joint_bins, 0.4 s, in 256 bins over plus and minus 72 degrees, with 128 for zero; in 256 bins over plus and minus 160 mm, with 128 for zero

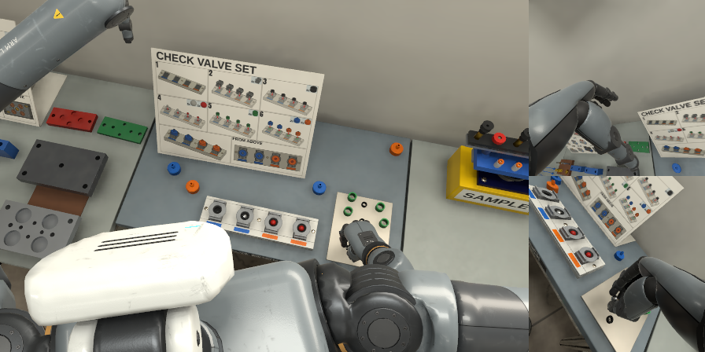R joints -64 88 -16 131 -46 -31 115, 233 -324 67, 0 0 -100, 100 -1 0, 7, tips 17 35 123, 25 58 125, 6 57 125, -13 41 62. L joints 84 46 -50 101 62 -97 65, 624 47 506, 0 0 -100, -100 0 0, 96, tips 17 13 122, 29 -106 123, 6 -107 125, -18 -107 121. Torso joints 797. Camera 24 -73 1032, 41 -9 -91, -21 -98 0

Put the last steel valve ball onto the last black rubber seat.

179 128 88 136 155 126 85 0 128 128 128 128 128 128 128 128 128 128 128 128 128 128 128 128 128 128 128 255 128 128 128 128 128 128 128 128 128 128 128 128 129
